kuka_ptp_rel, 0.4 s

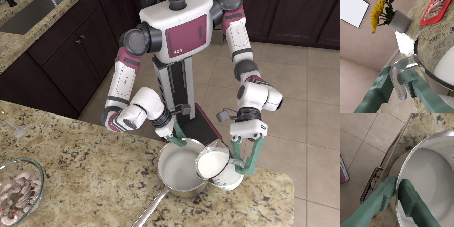R joints 35 45 110 -114 107 -24, 455 -213 83, 36 31 -88, 83 -54 15, 2. L joints 64 -6 60 -151 43 -62, 664 -137 212, 75 -63 -19, -57 -48 -66, 5. Torso joints 727. Camera 788 -326 739, -57 16 -81, 43 89 -13

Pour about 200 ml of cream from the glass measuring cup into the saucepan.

R: GRIP(0.4)
L: PTP_REL {A1 -0.77, A2 -1.32, A3 2.69, A4 -3.44, A5 0.42, A6 -2.55}
L: GRIP(0.1)
